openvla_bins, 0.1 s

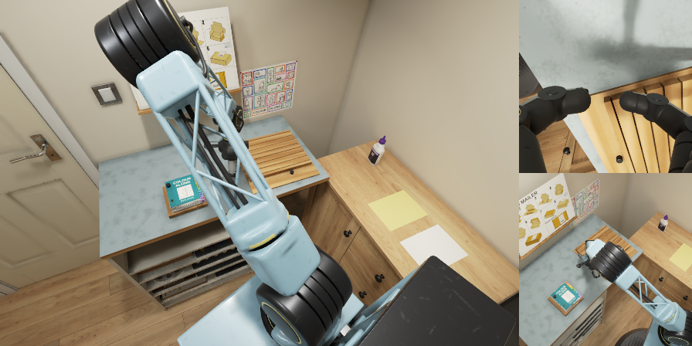R -107 -20 1072, 0 62 78, -2 -78 62, 29, tips 0 -27 158, 30 125 157, 0 25 160, -30 124 157. Camera 906, 0 -66 -76

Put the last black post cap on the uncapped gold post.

143 127 131 128 137 140 49 128 128 128 128 128 128 128 128 128 128 128 128
